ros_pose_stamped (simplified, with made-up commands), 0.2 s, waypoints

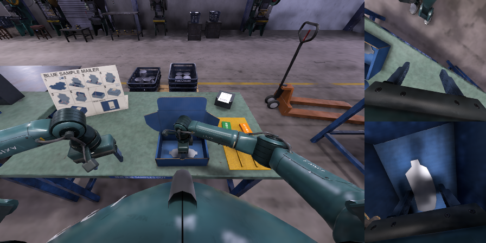R 443 -4 15, 0 -1 -100, 100 0 0, 67. L 313 273 161, 1 0 -100, -34 94 0, 77. Base. Head 0 46. Camera 110 0 586, 70 0 -72, 0 -100 0
right_pose: {position: {x: 0.4432, y: -0.0044, z: 0.0151}, orientation: {x: 0.706, y: 0.708, z: -0.002, w: 0.003}}
right_gripper: {position: 0.0673}
left_pose: {position: {x: 0.3129, y: 0.2731, z: 0.1614}, orientation: {x: -0.172, y: 0.985, z: -0.001, w: 0.004}}
left_gripper: {position: 0.0774}
base: {forward: 0.0000, left: 0.0000, turn_left: 0.000}
head: {pan: 0.001, tilt: 0.802}

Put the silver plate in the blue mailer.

right_pose: {position: {x: 0.4415, y: -0.0046, z: 0.0170}, orientation: {x: 0.706, y: 0.708, z: -0.004, w: 0.003}}
right_gripper: {position: 0.0677}
base: {forward: 0.0000, left: 0.0002, turn_left: 0.000}
